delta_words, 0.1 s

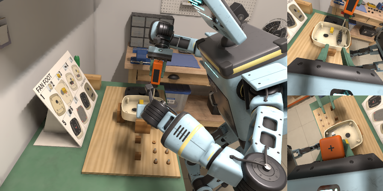R 96 403 896, -10 84 -53, -98 -1 18, 42. L 68 479 711, -1 52 86, 100 -1 2, 40. Base. Camera 1450, 5 50 86, 100 -9 0

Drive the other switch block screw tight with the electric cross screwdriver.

R down 2 tipaway 1 ccw 1 close 10 L left 1
